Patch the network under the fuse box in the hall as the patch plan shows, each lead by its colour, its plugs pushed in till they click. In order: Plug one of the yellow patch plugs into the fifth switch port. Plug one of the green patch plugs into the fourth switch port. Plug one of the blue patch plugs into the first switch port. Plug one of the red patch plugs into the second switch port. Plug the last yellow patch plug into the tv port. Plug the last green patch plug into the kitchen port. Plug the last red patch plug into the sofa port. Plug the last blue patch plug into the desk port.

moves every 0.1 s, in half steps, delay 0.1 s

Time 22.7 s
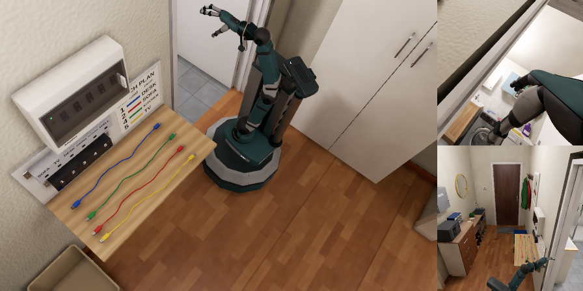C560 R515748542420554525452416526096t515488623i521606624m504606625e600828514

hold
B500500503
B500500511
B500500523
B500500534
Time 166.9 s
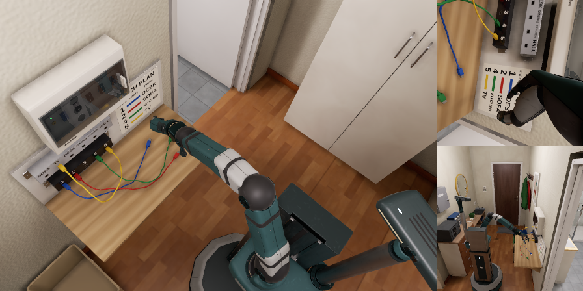C560 R477784434509567574401500511021t515522624i515571625m507544574e551703333

R507606509500502500500
R508606511500502500500
R508602511500502502500
R507594509500502502500
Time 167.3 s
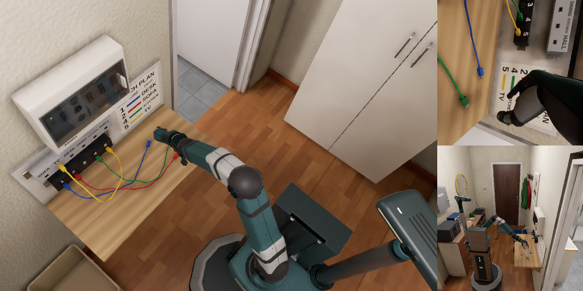C560 R479808437510567573401501513021t515522624i515571625m507544574e544711342

R507582507500502500500
R505568507
R503540504
hold
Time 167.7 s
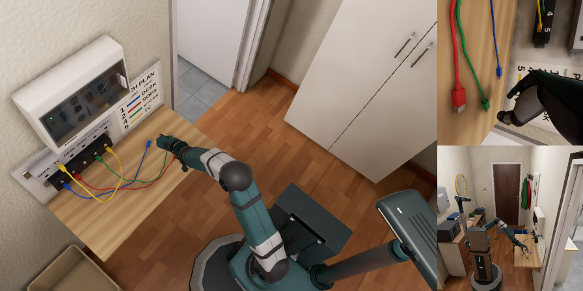C560 R480825438511567573401500515021t515522624i515571625m507544574e539720351

hold
R500500500
R498504502
R497522510500502500500
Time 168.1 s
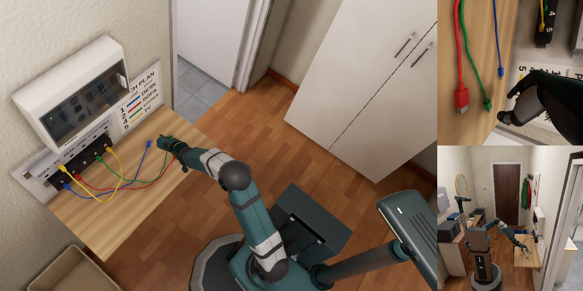C560 R480825439511567573401500515021t515522624i515571625m507544574e539721351

R499542520
R499548524500502500500
R499542520t500505500i500495500
R500532516500502500500
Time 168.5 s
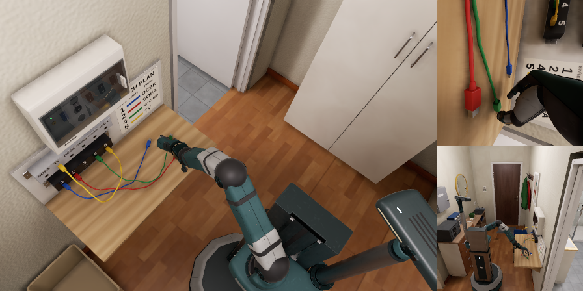C560 R480833442512567573401500516021t515522624i515571625m507544574e537727356

R502524514t500505500i500495500
R501514508t500504500i500495500
Rt500504500i500495500
R500500500t500504500i500495500
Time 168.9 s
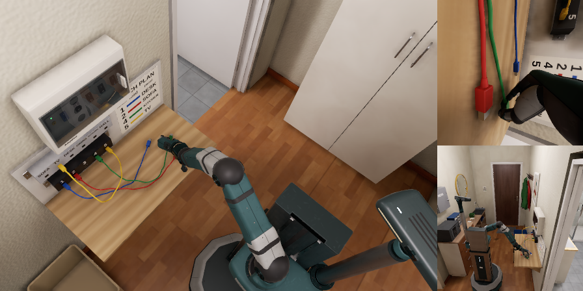C560 R480838445513567573401501517011t515528624i515565625m507544574e535732359

Rt500504500i501495500
Rt500504500i501495500
Rt500502500i501495500
Rt500503499i500496499
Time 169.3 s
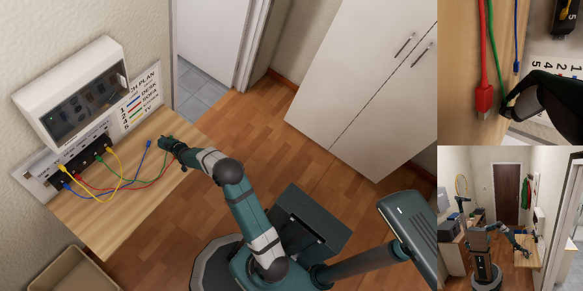C560 R480838445513567573401501517005t515532625i516560626m507544574e535732359

Rt501508497i501492497m500500497
Rt501512496i502489496
Rm500500497
Rt501512497i502489496m500500497
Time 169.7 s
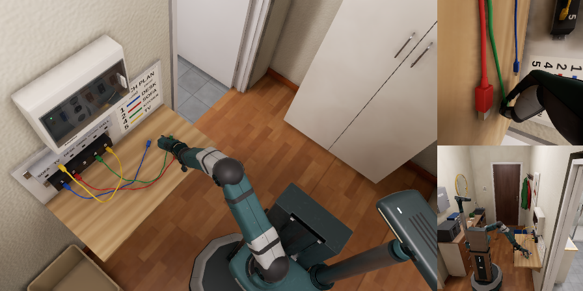C560 R480838445513567573401501517004t515532624i516559625m507544572e535732359

Rm500500497
R504494497m500500497
R516462486
R532430469500502502500m500500497
